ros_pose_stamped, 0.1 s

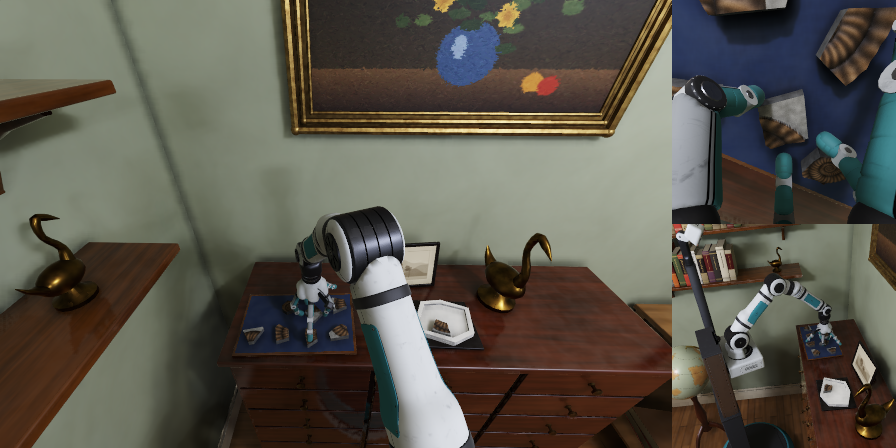R 634 42 42, 0 0 -100, 61 79 0, 66, tips 0 -41 147, 112 -37 129, 24 33 146, -24 33 147, -111 -36 131. Base. Camera 27 160 813, 78 -26 -56, -31 -95 0
pose: {position: {x: 0.6338, y: 0.0416, z: 0.0419}, orientation: {x: -0.320, y: -0.947, z: -0.001, w: 0.003}}
gripper: {position: 0.0659}
thumb: {thumb_x: 0.0000, thumb_y: -0.0409, thumb_z: 0.1465}
index: {index_x: 0.1125, index_y: -0.0367, index_z: 0.1293}
middle: {middle_x: 0.0241, middle_y: 0.0333, middle_z: 0.1464}
ring: {ring_x: -0.0241, ring_y: 0.0330, ring_z: 0.1468}
little: {little_x: -0.1109, little_y: -0.0360, little_z: 0.1310}
base: {forward: 0.0000, left: 0.0000, turn_left: 0.000}

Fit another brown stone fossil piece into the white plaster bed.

pose: {position: {x: 0.6346, y: 0.0419, z: 0.0331}, orientation: {x: -0.320, y: -0.947, z: -0.001, w: 0.002}}
gripper: {position: 0.0562}
thumb: {thumb_x: 0.0000, thumb_y: -0.0357, thumb_z: 0.1465}
index: {index_x: 0.1121, index_y: -0.0364, index_z: 0.1297}
middle: {middle_x: 0.0206, middle_y: 0.0288, middle_z: 0.1464}
ring: {ring_x: -0.0205, ring_y: 0.0284, ring_z: 0.1468}
little: {little_x: -0.1133, little_y: -0.0367, little_z: 0.1286}
base: {forward: 0.0001, left: 0.0000, turn_left: 0.000}
